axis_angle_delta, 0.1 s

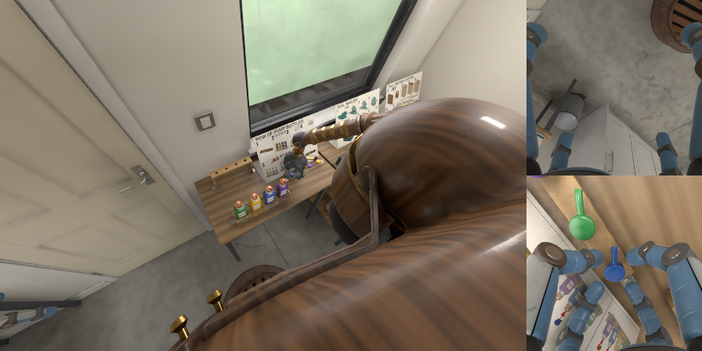R 508 -554 843, 0 0 -100, -16 99 0, 48, tips 0 -32 179, 34 0 179, 0 35 179, -33 0 178. L 366 514 1194, 0 0 -100, 0 -100 0, 195, tips 0 110 179, 110 0 179, 0 -110 179, -110 0 179. Base. Head -35 55. Camera 93 -42 1732, 47 -33 -82, -57 -82 0

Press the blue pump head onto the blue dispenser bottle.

right position: 0.0 0.0 -0.5; rotation: -0.89 -0.42 0.14 0.1; gripper: 3.8; thumb: 0.0 0.6 0.0; index: -0.6 0.0 0.0; middle: 0.0 -0.5 0.0; ring: 0.4 0.0 0.1
left position: 0.0 0.0 0.0
base: 0.0 0.0 0.0
